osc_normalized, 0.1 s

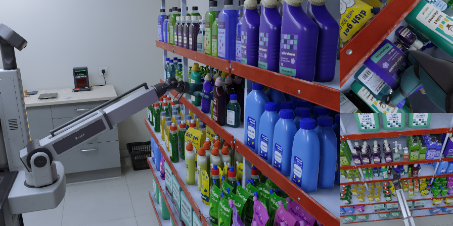R 940 106 413, 74 -65 -20, 61 76 -21, 93, tips 17 -14 118, 21 120 108, 4 122 112, -13 122 109, -29 117 86. Base. Camera 328 -1575 832, 21 94 -27, 97 -23 -4

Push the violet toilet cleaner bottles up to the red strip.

[-0.001, 0.004, -0.001, 0.000, 0.000, 0.000, -1.00, 0.001, -0.006, -0.005, 0.000, 0.000, 0.000, 0.000, 0.000, 0.000, 0.000, 0.000, 0.000, 0.000, 0.000, 0.000, 0.000, 0.000, 0.000]
